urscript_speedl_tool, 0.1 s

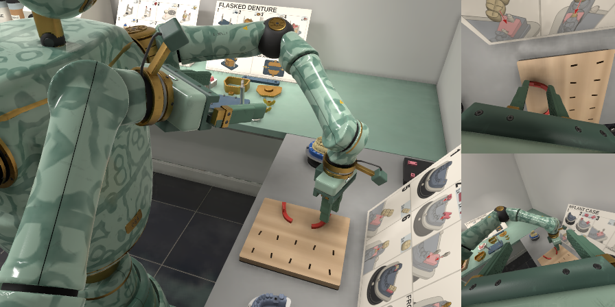R -3 246 500, 70 29 65, 66 7 -75, 110. L 231 615 637, 1 100 -1, -65 0 -76, 36. Base. Camera 1533, 0 58 82, 100 0 0

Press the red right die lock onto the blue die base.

speedl(in_tool([0.000, 0.000, 0.000, 0.00, 0.00, 0.00]), a=5) # right
rq_move(0) # right
speedl(in_tool([-0.006, -0.004, 0.055, 0.00, 0.00, 0.00]), a=5) # left
rq_move(178) # left
set_base([0.000, 0.000, 0.00])
